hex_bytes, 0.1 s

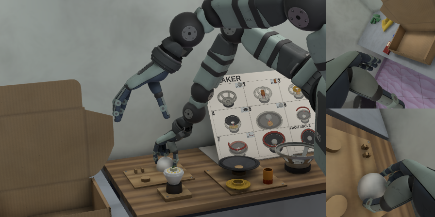R -10 617 1621, -1 100 0, -85 0 52, 35, tips 12 7 104, 13 74 105, 5 37 62, -9 33 55. L -52 308 1093, 0 100 0, 100 0 -3, 81, tips 13 10 103, 18 -89 104, 3 -89 105, -11 -90 102. Base. Camera 645, -1 26 97, 100 3 0

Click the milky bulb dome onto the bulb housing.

800800800800800800C067FF81C8008007E27FF8008007EC8008077F3800800800800800800000800800800800800800800800800800800800800800800
